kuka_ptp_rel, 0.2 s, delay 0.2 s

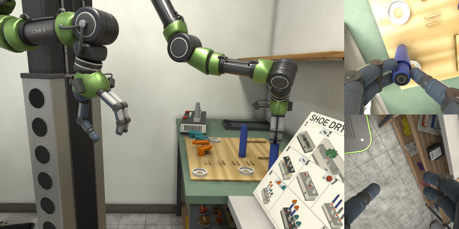R joints -1 -46 139 0 -111 1, 200 -220 239, 37 0 -93, 93 0 37, 60, tips 0 -39 145, 12 38 146, -12 38 146. L joints -11 24 59 -40 -89 -79, 597 196 147, 1 0 -100, 5 100 0, 17, tips 0 20 145, 12 -14 146, -12 -15 147. Torso joints 839. Base. Camera 520 -685 396, -32 92 -21, 94 33 1

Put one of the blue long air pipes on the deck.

R: GRIP(60.0)
L: PTP_REL {A1 4.77, A2 -2.82, A3 6.54, A4 -0.16, A5 -0.83, A6 -4.84}
L: GRIP(0.0)
L: SET_middle({middle_x 0.0, middle_y 1.2, middle_z -0.3})
